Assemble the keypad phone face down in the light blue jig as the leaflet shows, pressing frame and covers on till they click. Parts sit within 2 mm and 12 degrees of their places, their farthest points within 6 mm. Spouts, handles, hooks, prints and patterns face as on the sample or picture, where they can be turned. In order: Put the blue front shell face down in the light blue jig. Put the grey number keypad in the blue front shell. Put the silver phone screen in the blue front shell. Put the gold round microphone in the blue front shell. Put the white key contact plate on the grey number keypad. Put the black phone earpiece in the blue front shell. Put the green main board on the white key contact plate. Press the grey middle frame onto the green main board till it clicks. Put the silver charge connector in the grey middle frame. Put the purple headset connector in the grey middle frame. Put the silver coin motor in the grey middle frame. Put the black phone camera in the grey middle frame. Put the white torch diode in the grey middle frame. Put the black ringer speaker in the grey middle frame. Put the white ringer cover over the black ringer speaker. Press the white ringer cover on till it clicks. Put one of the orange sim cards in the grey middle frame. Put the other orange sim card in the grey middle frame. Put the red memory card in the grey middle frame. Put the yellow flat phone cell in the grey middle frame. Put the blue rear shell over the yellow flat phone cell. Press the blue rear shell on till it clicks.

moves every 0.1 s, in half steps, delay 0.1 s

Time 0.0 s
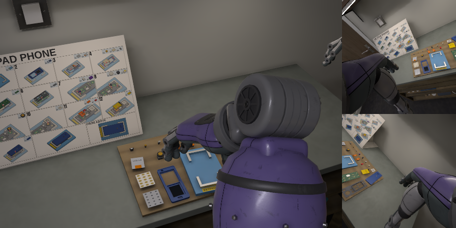C539 R607621440500600500436500577096t515488623i521606624m504606625r487607622e683619426 L511609348500600500564500424096t515512623i521394624m504394625r487393622e526617281

hold
B501501499
B504505497
B508510493
B512515489
B516520486
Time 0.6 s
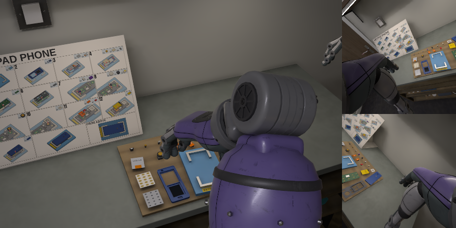C539 R606621441500600500437500577096t515488623i521606624m504606625r487607622e681619425 L508609350500600500563500423096t515512623i521394624m504394625r487393622e521617283

B520524483
B523528480
B525531478
B527534477
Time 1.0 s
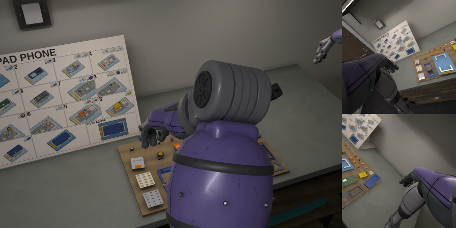C539 R598621443500600500442500581096t515488623i521606624m504606625r487607622e673619423 L495609359500600500559500419096t515512623i521394624m504394625r487393622e505617291

B529536475
B530537474
B531537474
B531537473
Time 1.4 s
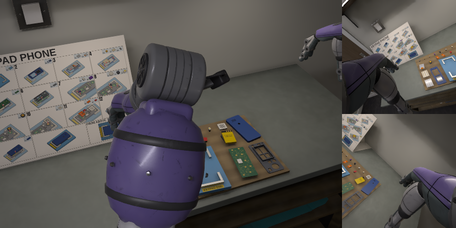C539 R590621446500600500447500585096t515488623i521606624m504606625r487607622e662619421 L482609368500600500553500415096t515512623i521394624m504394625r487393622e484617301

B530536474
B528534476
B526532477
B524530479
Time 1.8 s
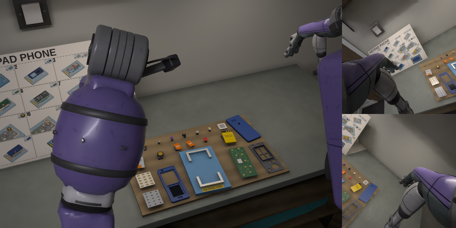C539 R581621450500600500453500588096t515488623i521606624m504606625r487607622e651619420 L467609381500600500547500412096t515512623i521394624m504394625r487393622e466617314

B522527481
B518522484
B515518487
B511513491
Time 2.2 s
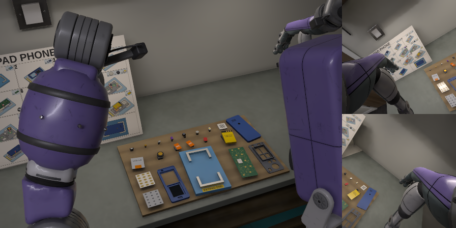C539 R575621454500600500459500591096t515488623i521606624m504606625r487607622e644619419 L457609391500600500541500409096t515512623i521394624m504394625r487393622e453617323

B506508494
hold
hold
hold
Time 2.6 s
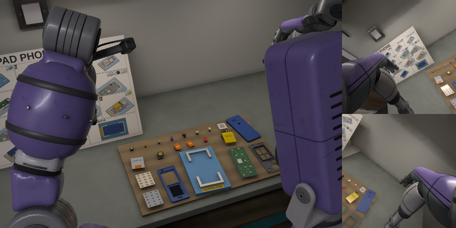C539 R574621454500600500460500591096t515488623i521606624m504606625r487607622e643619419 L456609393500600500540500409096t515512623i521394624m504394625r487393622e451617324

hold
hold
hold
hold
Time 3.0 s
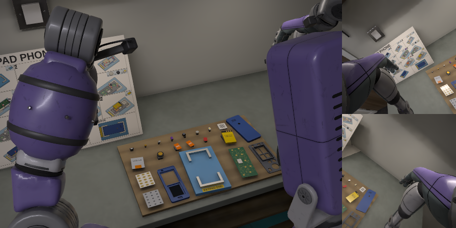C539 R574621455500600500460500591096t515488623i521606624m504606625r487607622e643619419 L456609393500600500541500409096t515512623i521394624m504394625r487393622e451617324

hold
Li499500500m500507500r500502500
Li497500500m500533494r500520501
Li495500500m501556473r501552487
Li495500500m502551457r502563458
Lm502529460r502543447
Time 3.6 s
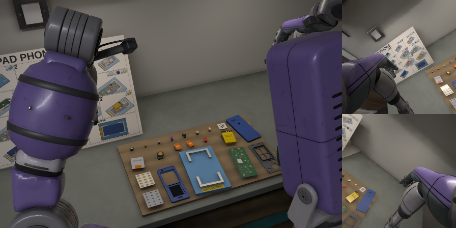C539 R574621455500600500460500591096t515488623i521606624m504606625r487607622e643619419 L456609393500600500541500409079t515512623i517395624m505440610r488431617e451617324

Lr502515460
Lm501503491r501502485
Lm500500495r500500494
Lm500500496
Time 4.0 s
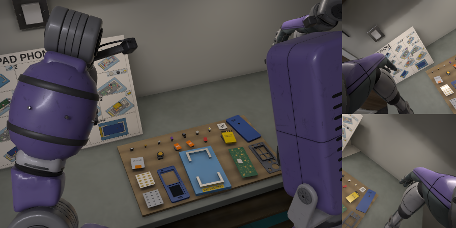C539 R574621455500600500460500591096t515488623i521606624m504606625r487607622e643619419 L456609393500600500541500409071t515512623i515395624m506457577r490461569e451617324

hold
Ri498500500m500487500r500495501 Lm500500499
Ri496500500m500461491r500472499
Ri495500500m501443468r501440477
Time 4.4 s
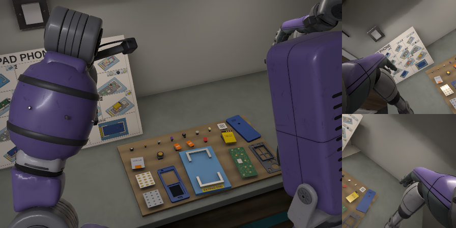C539 R574621455500600500460500591096t515488623i520606624m504599625r487604622e643619419 L456609393500600500541500409071t515512623i515395624m506457574r490460566e451617324

Rm502453454r502441452
Ri498500500m502477459r505466451
Rr502492467
hold
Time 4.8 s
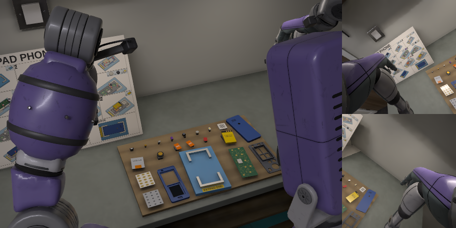C539 R574621455500600500460500591072t515488623i516605624m506544576r490540572e643619419 L456609393500600500541500409071t515512623i515395624m506457574r490460566e451617324

Rr500500495
Rr500500498
hold
R498500499
R495504495497500505500
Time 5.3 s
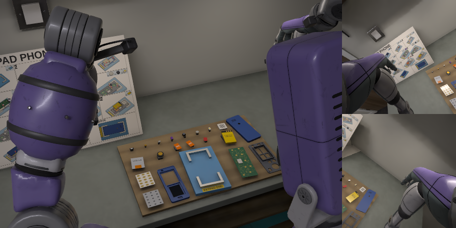C539 R574621454500600500460500591072t515488623i516605624m506544574r490540566e642619419 L456609393500600500541500409071t515512623i515395624m506457574r490460566e451617324

R487508491492498510500
R481510484488498518500e512506497
R472514474484498523500e515508496
R468514465479500529500e517510495
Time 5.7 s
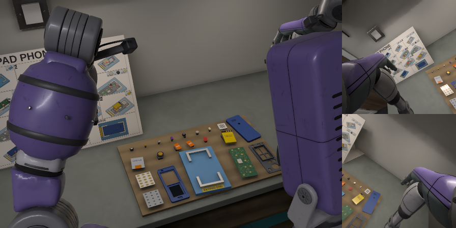C539 R570623452491599494459501591072t515488623i516605624m506544574r490540566e644620419 L456609393500600500541500409071t515512623i515395624m506457574r490460566e451617324

R461516457472500535500e518516497
R457512450465500539500e523516494
R456508439456502543500e525520493
R456500429445506548500e530522490
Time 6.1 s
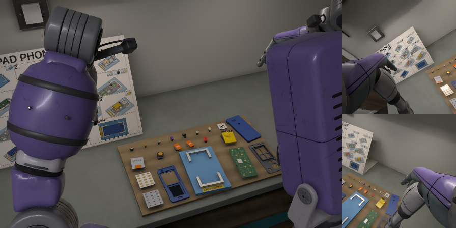C539 R559625439462587469457513589072t515488623i516605624m506544574r490540566e649624418 L456609393500600500541500409071t515512623i515395624m506457574r490460566e451617324

R458490424435508549500e530526490
R463476419423512550500e535524484
R471464419410514550500e537530484
R480450427399516549500e538532481
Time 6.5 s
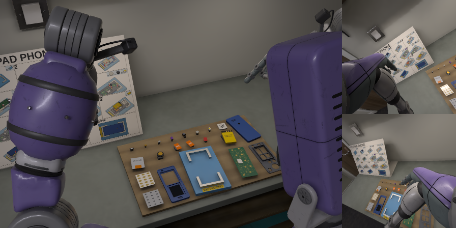C539 R551621423436550441455538581072t515488623i516605624m506544574r490540566e656629415 L456609393500600500541500409071t515512623i515395624m506457574r490460566e451617324

R488440443386518546500e539530477
R500436463376520540500e540528472
R508434485365520537500e541530470
R516438512356520534500
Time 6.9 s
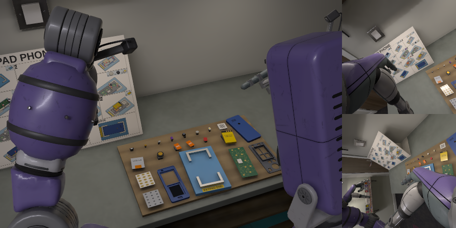C539 R549605412423472442445575537072t515488623i516605624m506544574r490540566e665635409 L456609393500600500541500409071t515512623i515395624m506457574r490460566e451617324

R517450539351518531500
R514458558346516530500
R505470571350514529500
R494484574358510527500
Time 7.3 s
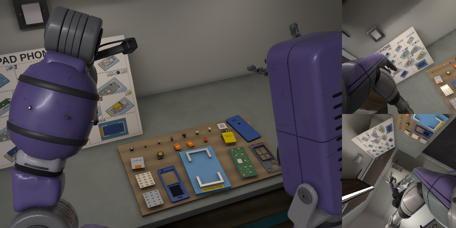C539 R552592427435428525426552457072t515488623i516605624m506544574r490540566e669639406 L456609393500600500541500409071t515512623i515395624m506457574r490460566e451617324

R485502573362508526500
R479522566363506523500
R479544553370508519500
R481564543372512517500
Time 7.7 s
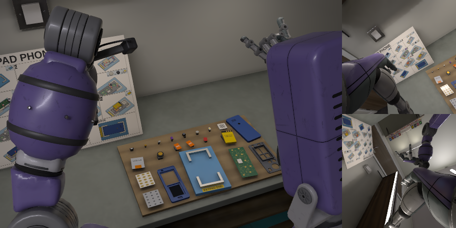C539 R549596441446467577420491441072t515488623i516605624m506544574r490540566e664637411 L456609393500600500541500409071t515512623i515395624m506457574r490460566e451617324

R482580526375514514500
R486590510384518509500
R490598494390522506500
R497596482399526501500
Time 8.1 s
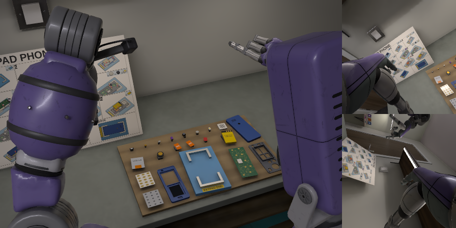C539 R546617446456538581418445481072t515488623i516605624m506544574r490540566e657636416 L456609393500600500541500409071t515512623i515395624m506457574r490460566e451617324

R506594469406530497500
R512586461417530492500
R519582455424532488500
R523570456436532485500
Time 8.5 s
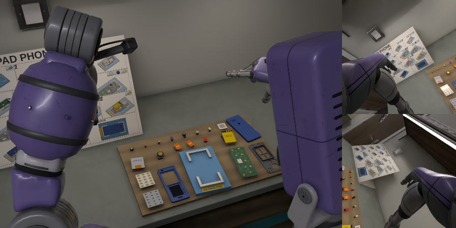C539 R548638438472584547419453535072t515488623i516605624m506544574r490540566e651634419 L456609393500600500541500409071t515512623i515395624m506457574r490460566e451617324

R526558458448530483500
R528550457454528484500
R527540462462526483500
R524530468471522485500
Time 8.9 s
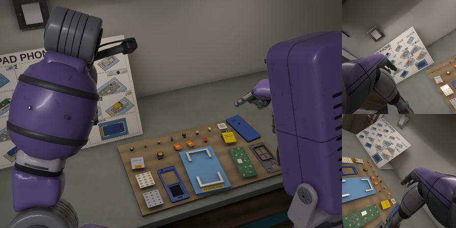C539 R554651428488598516427481565072t515488623i516606624m506544574r490540566e648632421 L456609393500600500541500409071t515512623i515395624m506457574r490460566e451617324

R524524473477518486500e486500508
R519518480484514488500
R513512486490510492500
R506506492495506495500
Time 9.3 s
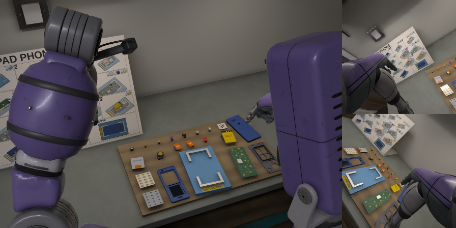C539 R560656422499600501435498576072t515488623i516606624m506544574r490540566e646631422 L456609393500600500541500409071t515512623i515395624m506457574r490460566e451617324

R503502497
hold
hold
hold
hold
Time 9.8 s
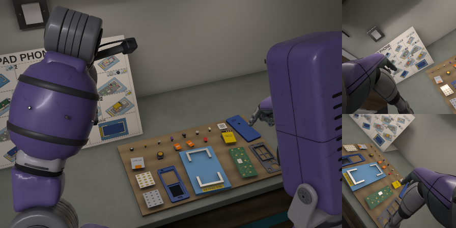C539 R560656421500600500436500577072t515488623i516606624m506544574r490540566e645631422 L456609393500600500541500409071t515512623i515395624m506457574r490460566e451617324

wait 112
R497522497t500501500i500499500 L505508503500494500500t500499500i500505501
R495548495498500501500t500506502i500494502 L514520505500488500500t500494502i500512502
R494574493t500512501i500489501 L525540508500476500500t500489501i500517497
R492586492t500514500i499485498 L536558511498464499500t500486501i500514494
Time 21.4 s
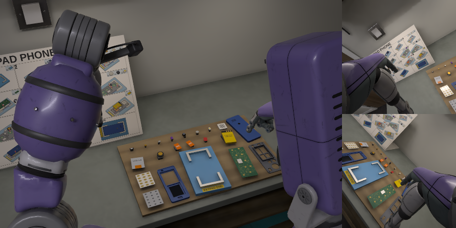C539 R559668420500600500436500577059t515496625i516596626m506544574r490540566e645636423 L460615394500600500552500415055t515504625i515411624m506457574r490460566e450619324

R492576492t500511498i500488496 L548574516498452499500t500488498i500512487
R495558495t500509493i500490489 L555586518498444499500t500491493i500506491
R497534497t500511487i501489485 L559594519499440496500t500490486i500504492e509494531
Rt501511485i501489487 L559594519499440496500t501488488i500502500e515478531
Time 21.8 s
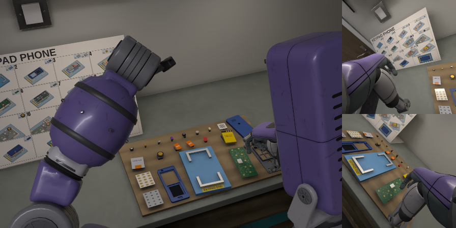C539 R558678419500600500436500577035t516511615i516579612m506544574r490540566e645642424 L471634398502600499582498443036t516489615i515420612m506457574r490460566e451620329

Ri500497493 L559592519499440496500t501484499i502513495m500500498r500499498e524468541
Rt500505494i500498498 L559592519499440496500t499501500i500501496m500499500r500499500e529468554
Ri500499499r500500499 L559592517499440496500t499500498i500499500m500500501e532476564
Rt500508498i501492497m500500497r500500497 L559592517499440498500t499504492i499494499m500500501r500500501e535488575
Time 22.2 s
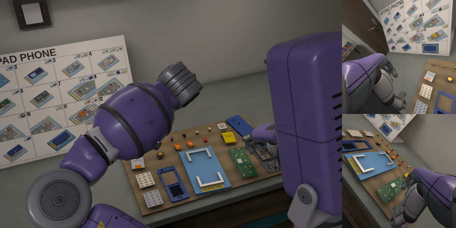C539 R558678419500600500436500577027t516517607i516576608m506544574r490540566e645642424 L482651401504600499597496478029t515484613i516423609m506456574r490459566e456614340

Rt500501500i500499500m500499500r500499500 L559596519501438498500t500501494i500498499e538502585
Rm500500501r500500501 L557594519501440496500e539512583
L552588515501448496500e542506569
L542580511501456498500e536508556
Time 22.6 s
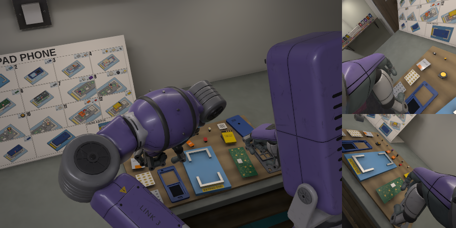C539 R558678419500600500436500577025t516519607i516575608m506544575r490540566e645642424 L496674405506600501597494524030t515485607i516422608m506456574r490459566e465615357

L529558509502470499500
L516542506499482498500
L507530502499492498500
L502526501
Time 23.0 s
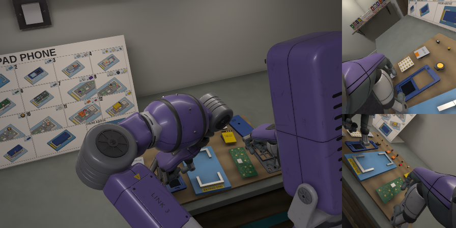C539 R558678419500600500436500577026t516519607i516575608m506544575r490540566e645642424 L499682406506600502593493536031t515485607i516422608m506456574r490459566e468618363

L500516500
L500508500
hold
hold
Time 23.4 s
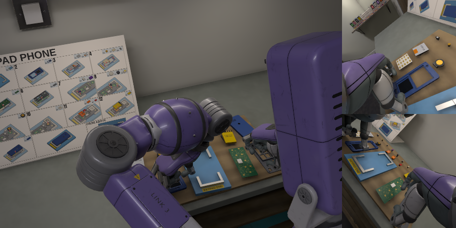C539 R558678419500600500436500577026t516519607i516575608m506544575r490540566e645642424 L499684406506600502593493535031t515485607i516422608m506456574r490459566e468619364

hold
L500492500
L498484501
L498480507501500502500e508484498
L498484515e518476503
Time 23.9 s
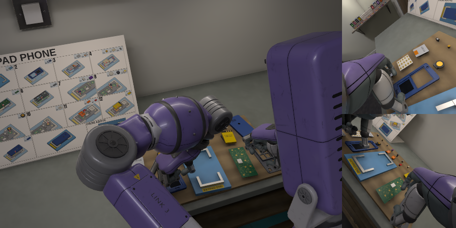C539 R558678419500600500436500577026t516519607i516575608m506544575r490540566e645642424 L499682406506600502593494535031t515485607i516422608m506456574r490459566e469618364

L496492530498498507500e530478517
L492502539496498509500e530494527
L495512535498498507500e523504525
L495516520499500504500
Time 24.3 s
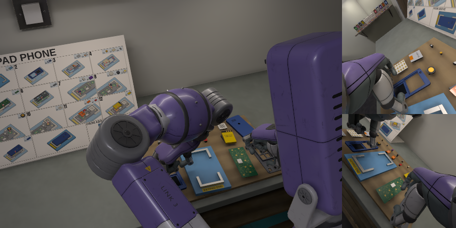C539 R558678419500600500436500577026t516519607i516575608m506544575r490540566e645642424 L498682413501600500593499537031t515485607i516422608m506456574r490459566e474616368

L498516509
L499514502
L500508500
hold
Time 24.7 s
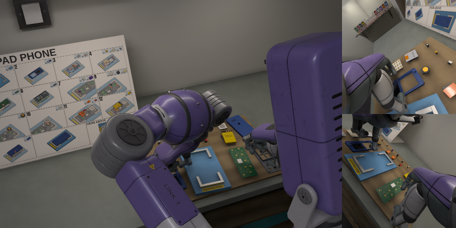C539 R558678419500600500436500577026t516519607i516575608m506544575r490540566e645642424 L497684414500600500593500536031t515485607i516422608m506456574r490459566e475617369

hold
L501482498
L501464498
L503454495
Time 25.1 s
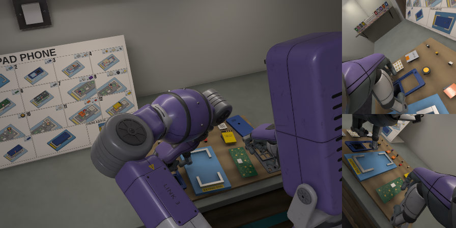C539 R558678419500600500436500577026t516519607i516575608m506544575r490540566e645642424 L497681414500600500593500536031t515485607i516422608m506456574r490459566e475615368

L503458495
L501474498
hold
hold
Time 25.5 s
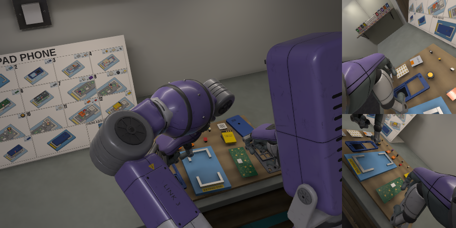C539 R558678419500600500436500577026t516519607i516575608m506544575r490540566e645642424 L498675413500600500593500536031t515485607i516422608m506456574r490459566e475613367

hold
Lt504498501i500497501m500500501
Lt528484504i500481506m499501515r500501507
Lt547464497i502460504m497471545r499494531
Lt549445482i506450495m497419544r496454553
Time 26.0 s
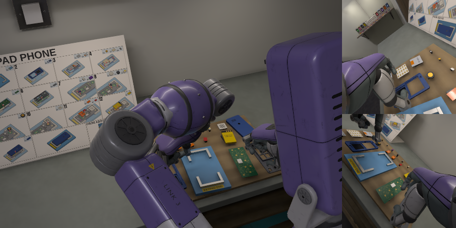C539 R558678419500600500436500577026t516519607i516575608m506544575r490540566e645642424 L498675413500600500593500536029t552463610i516392615m505446608r490459586e475613367

Lt526436468i509460488m499398515r493402529
Lt496443468i509475485m501422487r494408504
Lt486465479
Lt488487493i501498499m500493494
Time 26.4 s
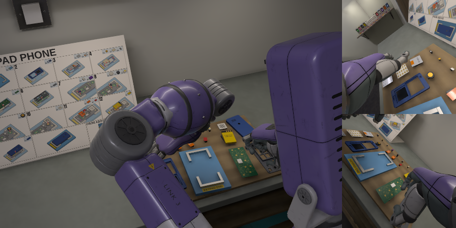C539 R558678419500600500436500577026t516519607i516575608m506544575r490540566e645642424 L498675413500600500593500536028t562399575i526358599m504353608r483362605e475613367

Lt496506506i494522518m499520512r501506504
Lt493521513i491555529m499567515r502545517
Lt483535513i492581522m501596483r506587497
Lt470543502i497567508m503578457r506586460
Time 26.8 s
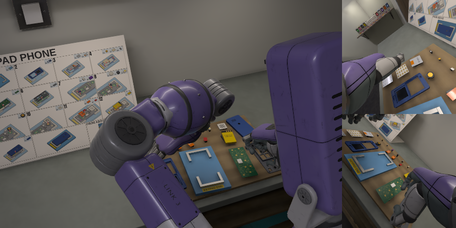C539 R558678419500600500436500577026t516519607i516575608m506544575r490540566e645642424 L498675413500600500593500536000t548424589i516424629m505438612r487430615e475613367

Lt471536494m502537456r504551446
Lt479524492i501518496
Li500507498m500502493
Lt496505498i500504499m500501495
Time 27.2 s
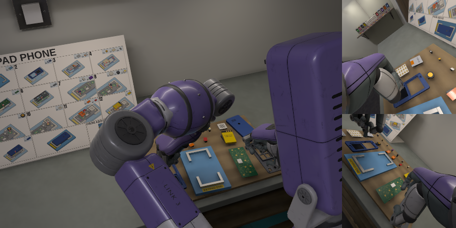C539 R558678419500600500436500577026t516519607i516575608m506544575r490540566e645642424 L498675413500600500593500536000t523453581i517451625m506456578r490460567e475613367

L500502500
L500508500i500501500
L500514500t499501500
L500516500
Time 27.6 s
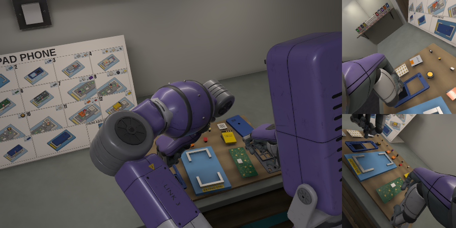C539 R558678419500600500436500577026t516519607i516575608m506544575r490540566e645642424 L498676413500600500593500536000t521456581i517452625m506457574r490460566e475614367

L500516500
L500516500
L500518500
L500520500
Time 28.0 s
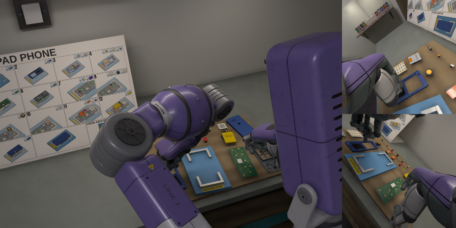C539 R558678419500600500436500577026t516519607i516575608m506544575r490540566e645642424 L498681413500600500593500536000t521456581i517452625m506457574r490460566e475615368

L500518500
L500512500
L500508500
L500506500
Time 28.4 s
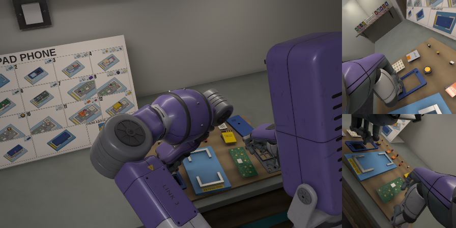C539 R558678419500600500436500577026t516519607i516575608m506544575r490540566e645642424 L498683413500600500593500536000t521456581i517452625m506457574r490460566e475617369

L499504496
L497502490e498492494
L496500487
L496500485
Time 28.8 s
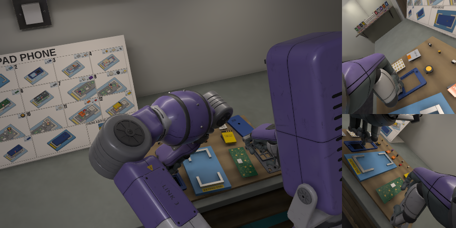C539 R558678419500600500436500577026t516519607i516575608m506544575r490540566e645642424 L497683412500600501593500536000t521456581i517453624m506457574r490460566e474616368

L496500485
L496500485
L496500485
L496500485i500499500
